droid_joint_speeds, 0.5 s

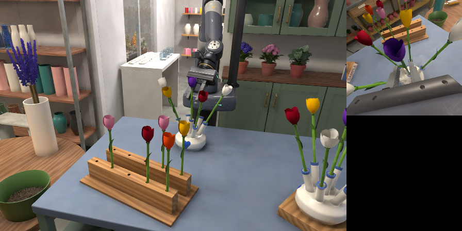R joints -9 19 117 -85 21 106, 509 -10 205, 67 -26 -69, -35 -94 1, 27. Torso joints 594. Base. Camera 1380 83 516, -90 -18 -41, -20 98 2

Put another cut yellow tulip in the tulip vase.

[-0.26, -0.32, 0.07, 0.57, 0.27, -0.41, 0.75, 0.000, 0.000, 0.000, 0.000]
